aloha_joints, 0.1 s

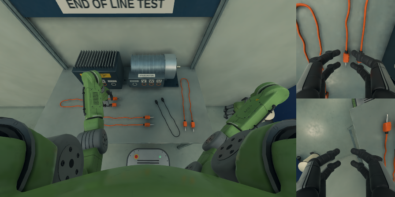R joints 49 -26 86 49 127 138 6, 339 -491 127, 0 0 -100, 30 95 0, 26, tips 18 -21 146, 18 21 146, -18 21 146, -18 -21 146. L joints 13 -26 77 49 138 125 -55, 461 277 65, 1 -3 -100, 100 3 1, 26, tips 18 21 146, 18 -21 146, -18 -21 146, -18 21 146. Torso joints 788. Base. Head 0 61. Camera 98 0 767, 49 0 -87, 0 -100 0
[0.227, -0.447, 1.352, 0.848, 2.406, 2.183, -0.960, 0.21, 0.018, 0.021, 0.146, 0.018, -0.021, 0.146, -0.018, -0.021, 0.146, -0.018, 0.021, 0.146, 0.848, -0.458, 1.494, 0.847, 2.224, 2.410, 0.107, 0.21, 0.018, -0.021, 0.146, 0.018, 0.021, 0.146, -0.018, 0.021, 0.146, -0.018, -0.021, 0.146, 0.788, 0.000, 0.000, 0.000, 0.005, 1.061]

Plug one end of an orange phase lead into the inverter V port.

[0.225, -0.433, 1.316, 0.850, 2.425, 2.150, -0.939, 0.21, 0.018, 0.021, 0.146, 0.018, -0.022, 0.146, -0.018, -0.022, 0.146, -0.018, 0.021, 0.146, 0.848, -0.457, 1.494, 0.847, 2.224, 2.410, 0.107, 0.21, 0.018, -0.022, 0.147, 0.018, 0.022, 0.147, -0.018, 0.022, 0.147, -0.018, -0.022, 0.146, 0.788, 0.000, 0.000, 0.000, 0.006, 1.060]
